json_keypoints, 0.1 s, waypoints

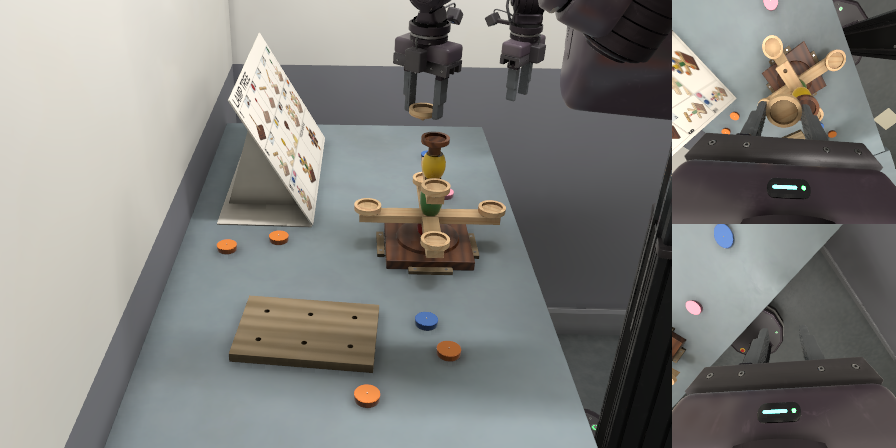R 215 -430 172, 0 0 -100, -42 -91 0, 43. L 359 -37 268, 0 0 -100, -91 42 0, 49. Base. Camera 166 1192 764, 24 -83 -51, -96 -28 1
{"right": {"points": [214.9, -430.1, 291.9, 228.1, -401.2, 172.0, 201.5, -458.4, 171.9]}, "left": {"points": [359.4, -37.3, 388.4, 328.3, -22.4, 268.4, 390.7, -51.4, 268.4]}, "base": [0.0, 0.0, 0.000]}

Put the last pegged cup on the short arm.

{"right": {"points": [214.8, -429.2, 291.7, 228.4, -400.6, 171.7, 202.1, -457.9, 171.6]}, "left": {"points": [342.4, -77.9, 361.8, 315.9, -65.5, 241.9, 368.7, -90.0, 241.8]}, "base": [0.3, -0.1, 0.000]}
